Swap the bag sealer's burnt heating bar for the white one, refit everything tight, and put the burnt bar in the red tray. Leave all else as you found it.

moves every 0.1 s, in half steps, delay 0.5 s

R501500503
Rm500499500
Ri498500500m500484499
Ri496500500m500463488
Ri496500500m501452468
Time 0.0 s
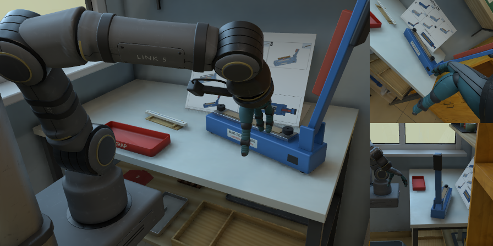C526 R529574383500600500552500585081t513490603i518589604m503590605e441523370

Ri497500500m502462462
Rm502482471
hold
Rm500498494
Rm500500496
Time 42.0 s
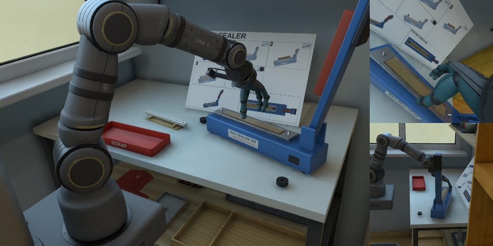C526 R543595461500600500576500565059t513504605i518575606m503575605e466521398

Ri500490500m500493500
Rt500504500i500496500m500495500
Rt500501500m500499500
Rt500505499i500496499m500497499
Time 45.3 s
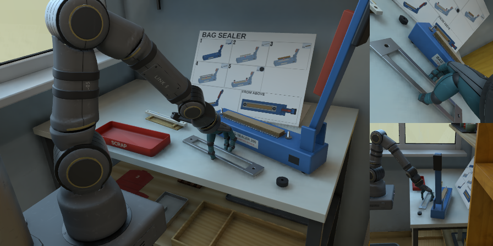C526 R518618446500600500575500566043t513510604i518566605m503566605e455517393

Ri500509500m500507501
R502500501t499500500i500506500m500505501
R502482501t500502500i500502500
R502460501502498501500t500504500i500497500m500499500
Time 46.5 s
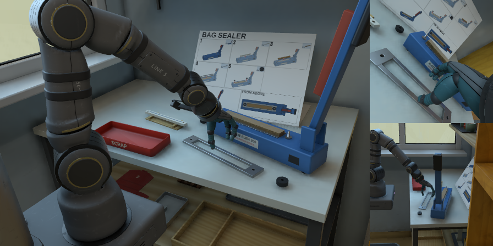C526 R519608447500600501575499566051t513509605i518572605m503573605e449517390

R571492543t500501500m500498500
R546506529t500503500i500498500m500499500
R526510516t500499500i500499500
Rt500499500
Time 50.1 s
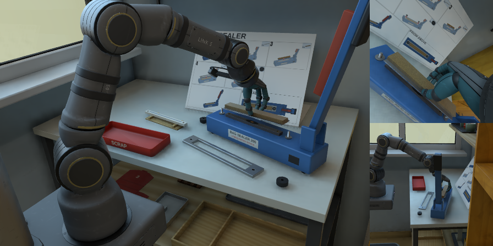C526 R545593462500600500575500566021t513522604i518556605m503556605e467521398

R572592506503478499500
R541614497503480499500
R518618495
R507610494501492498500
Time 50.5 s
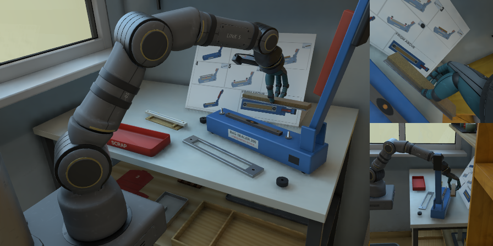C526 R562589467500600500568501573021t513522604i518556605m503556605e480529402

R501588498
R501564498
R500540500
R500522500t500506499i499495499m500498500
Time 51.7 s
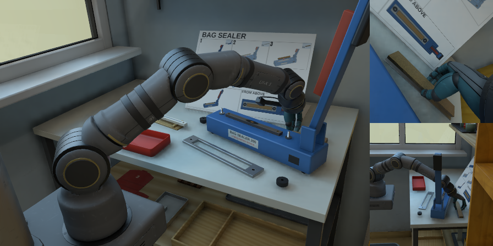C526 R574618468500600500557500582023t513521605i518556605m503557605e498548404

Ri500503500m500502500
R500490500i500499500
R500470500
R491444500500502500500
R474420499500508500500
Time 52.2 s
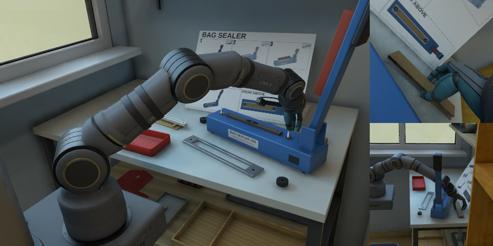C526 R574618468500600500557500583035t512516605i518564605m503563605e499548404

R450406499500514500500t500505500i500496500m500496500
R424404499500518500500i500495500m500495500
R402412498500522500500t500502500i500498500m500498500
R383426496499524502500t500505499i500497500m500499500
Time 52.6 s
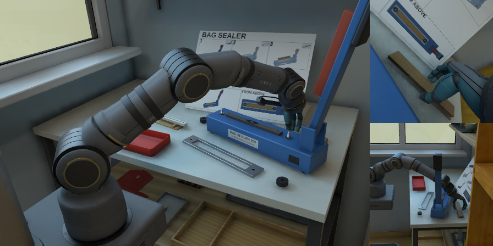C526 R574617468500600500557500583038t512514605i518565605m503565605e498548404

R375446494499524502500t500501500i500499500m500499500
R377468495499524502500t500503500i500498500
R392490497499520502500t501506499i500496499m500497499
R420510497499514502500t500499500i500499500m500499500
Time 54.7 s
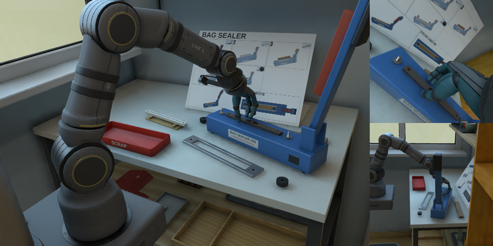C526 R537603467500600500576500565022t513522604i518557605m503557605e467522401

Rt500499500i500495500m500501500
Rt500506498i499497499m500497499
Rt501512496i499493497m500494498
Rt502517494i499491496m500493497
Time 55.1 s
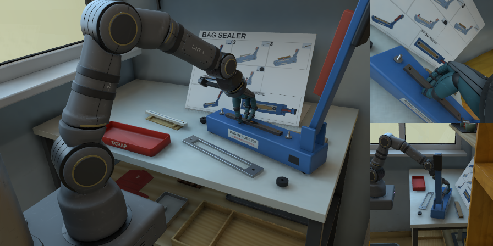C526 R537603467500600500576500565015t513525604i518553605m503552605e467522401

hold
R501500498i500491497
Rm501494498
R500498500
R500498500
R500494500
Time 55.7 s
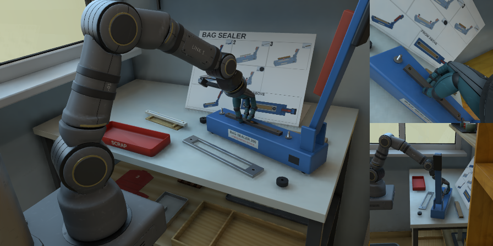C526 R537603467500600500576500565012t513527604i517551605m503551605e467522401

R500480500
R497460501
R486434502500498500500
R467420505500494500500
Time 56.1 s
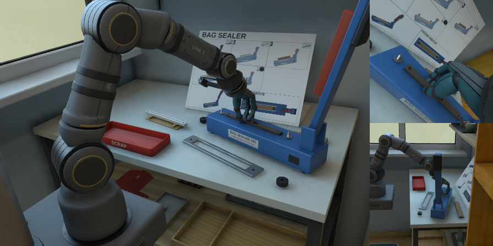C526 R537603467500600500576500565011t513527604i518551605m504551605e467522401

R427434511500488500500
R391464517500482500500
R367494517500480500500t501507498i499496498m500497499
R360512518500478500500
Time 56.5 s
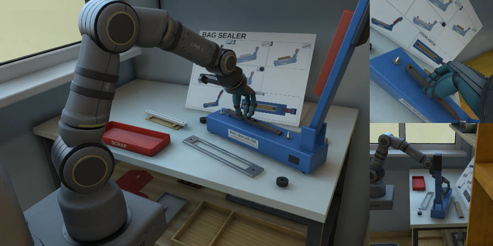C526 R537600467500600500576500565011t513527604i518551605m504552606e466521401

R376516517500482500500t499493504i500502502m500502502
R419512510499488502500t500495502i500501501m500502501
R459508503499494502500t500492503i501504502m500503502
Rt500496502i500501501
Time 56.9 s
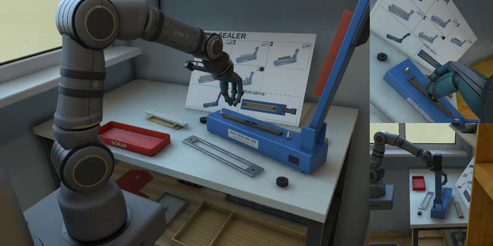C526 R526591468500600500572500570000t513538601i518545603m504545603e458518397

R497502501t500498501
Ri500499500
Rt500499500i500501500m500501500
R515500496500502500500t500494500i500506500m500506500
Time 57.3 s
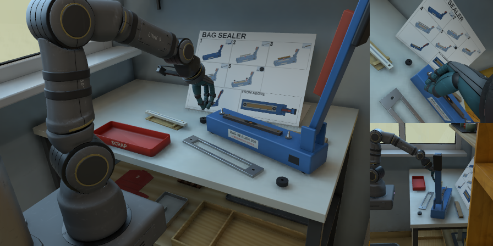C526 R508593471500600500565499576000t513534603i517547605m504547604e449517392

R535500490t500488500i500512500m500512500
R564500480500504500500
R589500472500506500500
R610500466500508500500
R620500462500510500500
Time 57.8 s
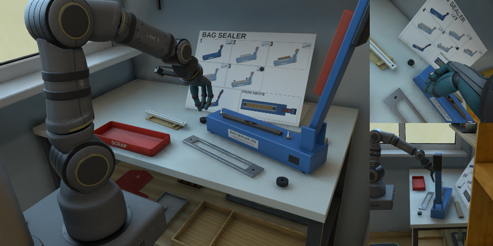C526 R507593471500600500564500577005t512530604i518548605m504548605e448516391

R620502462500510500500
R612504465501508498500
R590510470501506498500
R562518480
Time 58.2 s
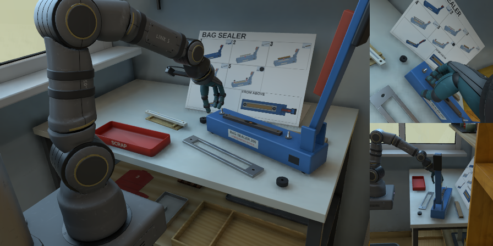C526 R519593467500600500567500575028t512519604i518559605m504560605e453517394

R535518490500504500500
hold
hold
hold
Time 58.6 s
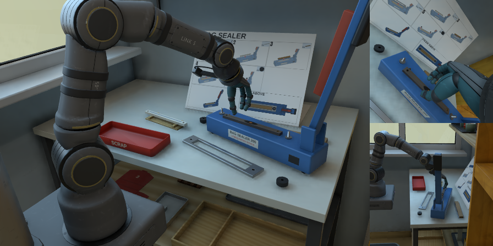C526 R535594462500600500570500572028t512519604i518560605m504560605e460519396

hold
R504516500
R509530500
R509542500
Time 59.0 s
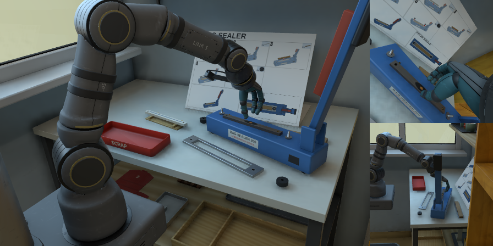C526 R541596460500600500571500570028t512519604i518560605m504560605e465520398

R504540500t500503500i500497500m500497500
R502530501t500505500i500495500m500495500
R500518500t500505500i500495500m500495500
Rt500505500i500494500m500495500
Rt500504500i500494500m500495500
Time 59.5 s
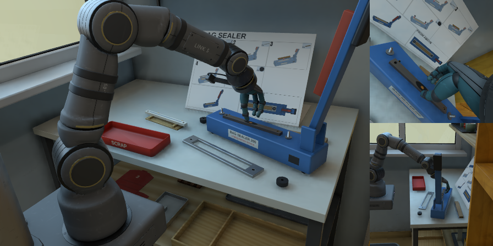C526 R542599460500600500571500570028t512519604i518560605m504560605e466521398

R500504500t500504500i500494500m500495500
Rt500504500i500494500m500494500
Rt500503499i500497499m500499499
Rt501508498i500495498m500499499
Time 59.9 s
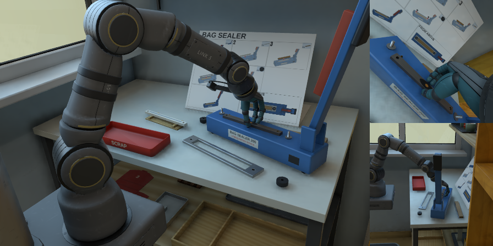C526 R542603460500600500571500570020t513523604i518555606m504555605e468522399

Rt501513496i500493497m500498498
hold
Rt501513496i499492497m500495498
R500502500
hold
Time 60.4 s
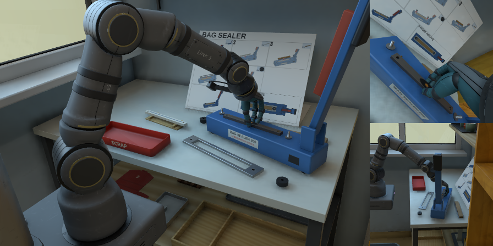C526 R542603460500600501571500570013t513525605i518551606m504551606e468522399

R502500501
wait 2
R500496500
R500486500
R500472500
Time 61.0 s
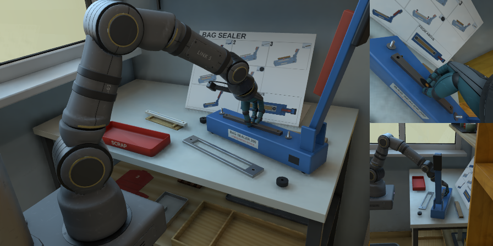C526 R542603460500600500571500570011t513526604i517550605m504551605e468522399

R500462500
R500458500
R502468501
hold
hold
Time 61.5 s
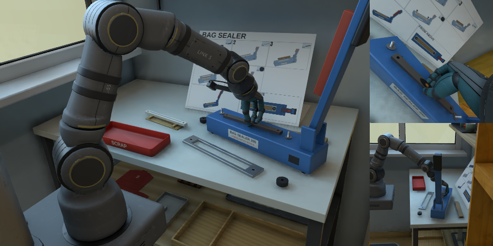C526 R542603460500600500571500570011t513526604i517550605m504551605e468522399

hold
hold
R484492502500498500500
R465486504500496500500
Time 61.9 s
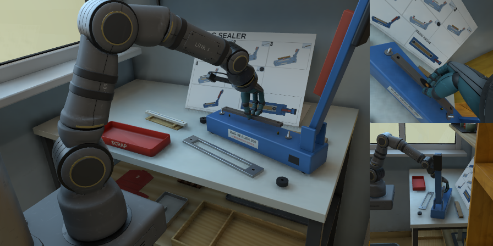C526 R542597460500600500571500570011t513526604i517550605m504551605e466521398

R432488511500492500500
R403494516500490500500
R380504518500486500500
R366510521500486500500
R359514520500486500500
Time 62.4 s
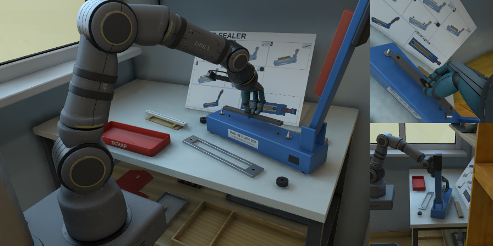C526 R542596460500600500571500570011t513526604i517550605m504551605e465521398

R357516521500486500500
R357518521499484502500
R359518522499484502500
R359518522499484502500
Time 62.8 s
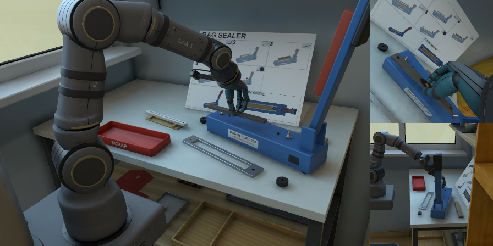C526 R529595462500600501568499574011t513526604i517550605m504551605e457518395

R359518522499484502500
R359518520499484502500
R359518522500484500500
R359518522500486500500
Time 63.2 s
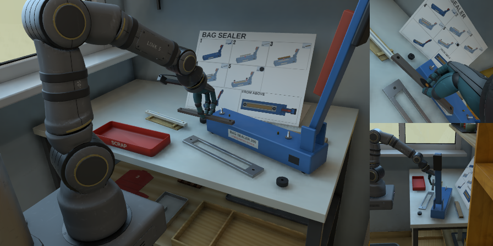C526 R506597466501600501562499579011t513526604i517550605m504551605e446516390

R359518520500486500500
R366518519499486502500
R378518517499486502500e462510496
R406520515499490502500
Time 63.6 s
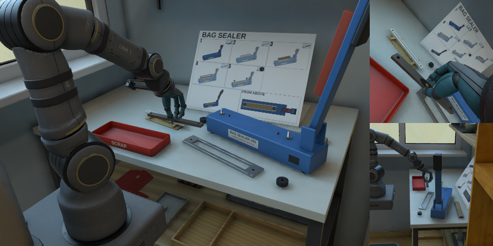C526 R484600469500600500554499584011t513526604i517550605m504551605e438517385

R436522511499492502500
R464516506
R483510503
hold
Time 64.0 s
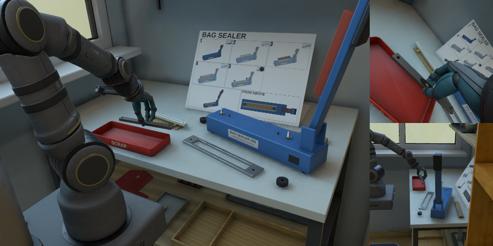C526 R461603472501600500548499588011t513526604i517550605m504551605e430518382

hold
hold
hold
hold
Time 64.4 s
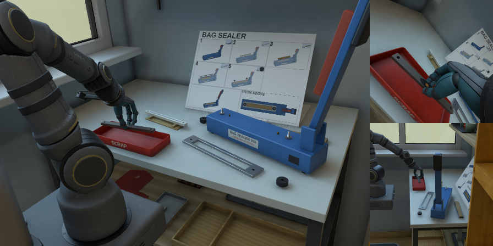C526 R449606474501600500543500590011t513526604i517550605m504551605e426519383

Rm500497499
R504498502
R505498502
hold
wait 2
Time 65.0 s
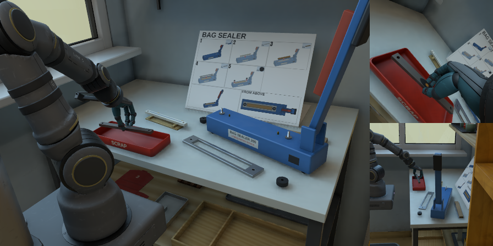C526 R448607474500600500543500590011t513526604i517550605m504551605e426519383

hold
R501514498
R499528497
R499540497
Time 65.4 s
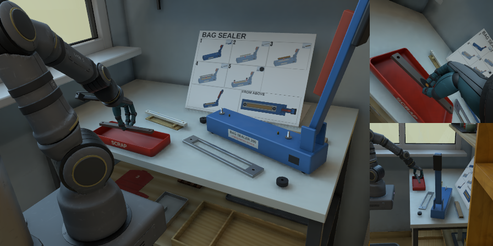C526 R448607474500600500543500590011t513526604i517550605m504551605e426519383

R498544499
R500542500
R502538501
R502528501
R502518501t500510497i500494498m500497499
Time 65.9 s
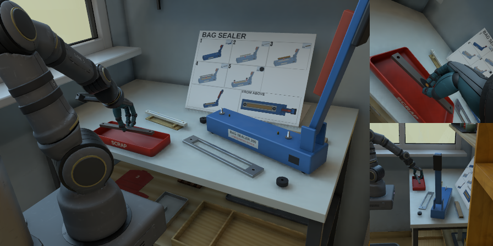C526 R448608474500600500543500590011t513526604i517550605m504551605e426519384

Rt500503499i500498499m500499499
Rt500499500i500501500m500501500
Rt500499500i500501500m500501500
Rt500498500i500502500m500502500
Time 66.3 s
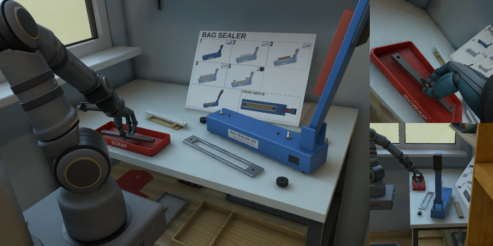C526 R448615474500600500543500590011t513526604i517550605m504551605e425519389

Rt500498500i500502500m500503500
Rt500494500i500507500m500506500
Ri500507500m500506500
Rm500505500
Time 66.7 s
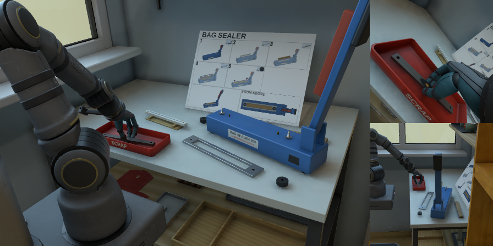C526 R448617474500600500543500590013t512525604i517551605m503552605e425520391

hold
R502496501t501500500
R502480501
R504458502
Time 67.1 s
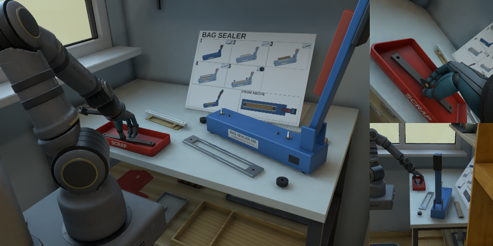C526 R448617474500600500543500590019t512523604i517554605m503555605e425520391

R519434511500504500500
R538418524500510500500
R563416541500516500500
R577424552500518500500
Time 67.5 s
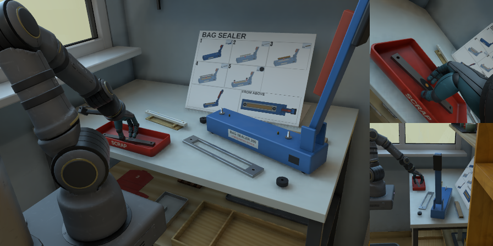C526 R448617474500600500543500590028t512519604i517559605m503560605e425520391

R573444553500518500500
R560464547500514500500
R547480541500512500500
R541488536500510500500e575494529
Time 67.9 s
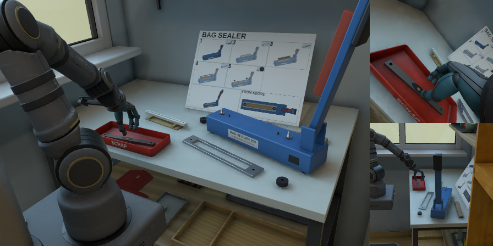C526 R450609475500600500545500589028t513519604i517560605m503560605e427519387

R537490534500508500500e629496521
R539492546502510501500e657508527
R540500557504512500500e650522541
R541516565503514499500
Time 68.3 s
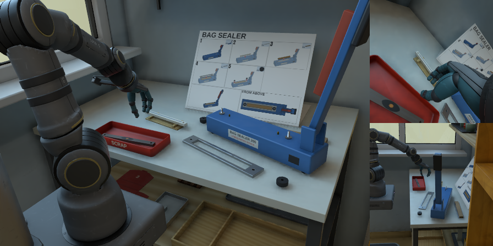C526 R460599483500600500553500585028t513519604i517560605m503560605e432518391

R541532569501514498500
R541542575501516498500
R535548568501514498500
R525548551501510498500
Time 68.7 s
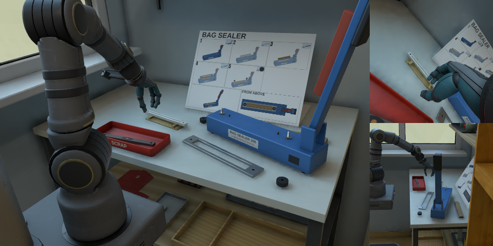C526 R466597489499600499557502582028t513519604i517560605m503560605e449517395

R517540532501506498500
hold
hold
hold
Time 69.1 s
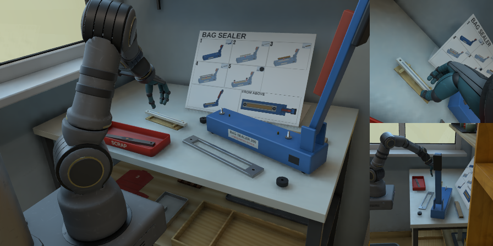C526 R472600499499600500563501578028t513519604i517560605m503560605e467523406

hold
R500500500
hold
hold
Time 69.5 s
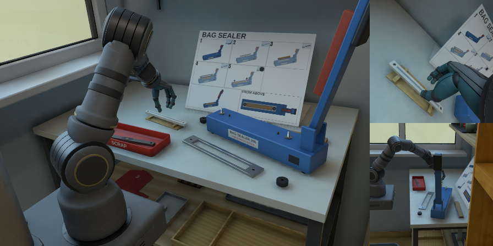C526 R475607506500600500567501574028t513519604i517560605m503560605e471528414

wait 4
R499516497
R499530497
R499542497
R501540498t500503500i500497500m500497500
R503530499t500505500i500495500m500495500
R502518501m500495500e508508506
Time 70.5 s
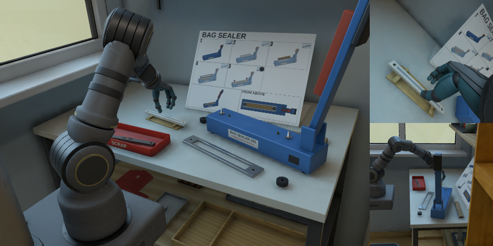C526 R475608507500600500567500574028t513519604i517560605m503560605e471528414

Rt500505500i500495500m500495500e507506503
Rt500504500i500495500m500495500
Rt500504500i500495500m500495500
Rt500504500i500495500m500495500
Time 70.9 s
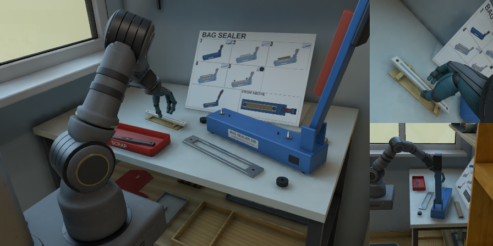C526 R475613506500600500567500574027t513520604i517559605m503559605e472530416

Rt500503499i500498499m500499499
Rt500507498i500496499m500499499
Rt501510497i500495498
Rm500498499
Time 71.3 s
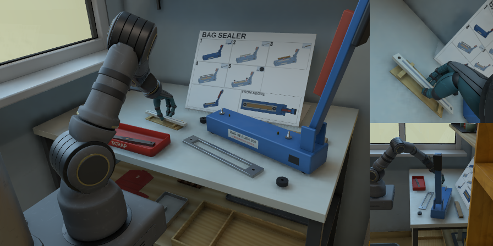C526 R475615506500600500567500574016t513525604i517553605m503553605e473531417

R501496498t501512496i500492497m500495498
R501482498t501513496i500491497m500494498
R508464493
R528450473500502500500t501513496
R552444449
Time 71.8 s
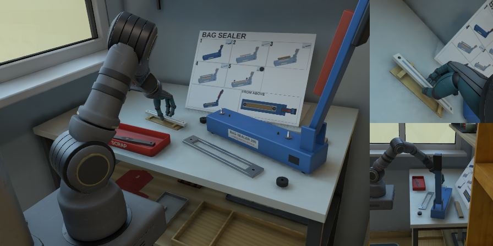C526 R475615506500600500567500574012t513527604i518551606m503552605e473531417

R576448424500504500500
R591450409500506500500e470456412
R597454401500506500500e460462414
R600456400500506500500
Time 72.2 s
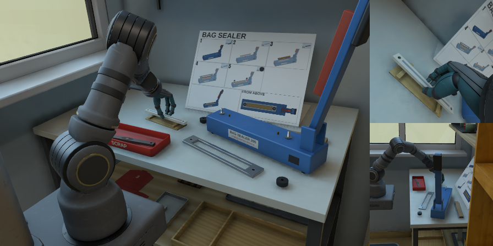C526 R475613506500600500567500574011t513527604i518551605m503551605e472530416

R602458401498506499500
R607460403498506499500
R613462410498508499500e476490456
R620462418e506498457
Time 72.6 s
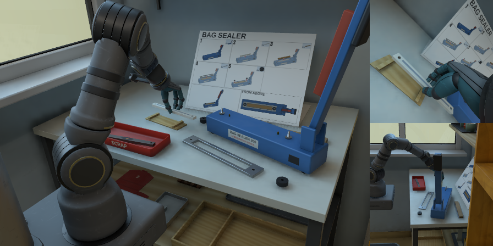C526 R485605496500600501568500573011t513527604i518551605m503551605e469523405

R627464428500508500500e539508456
R634464435
R637470443500506500500
R637480450500506500500
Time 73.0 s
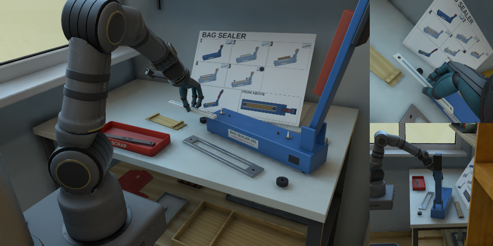C526 R501598481500600501570500571011t513527604i518551605m503551605e461519393

R616510458498506499500
R589538468
R555554481
R528552491
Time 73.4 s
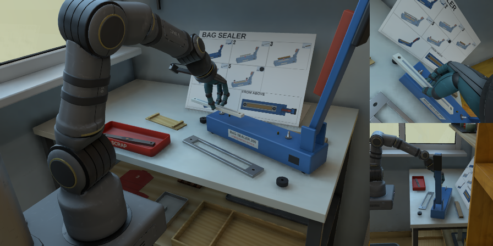C526 R520592469500600500573500568011t513527604i518551605m503551605e464519386

R510536498
hold
R500508500
hold
